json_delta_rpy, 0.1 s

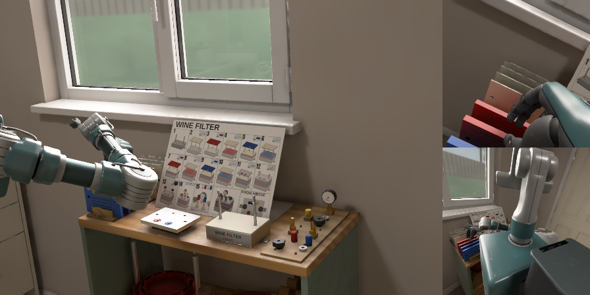R 492 165 148, 3 30 -95, 92 36 14, 16, tips 15 31 124, 23 63 126, 6 63 125, -10 40 66, -21 39 60. Base. Camera -225 -1524 701, 54 80 -27, 82 -57 -7

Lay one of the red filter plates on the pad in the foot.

{"arm": {"position": {"x": 0.2, "y": -0.1, "z": -0.7}}}
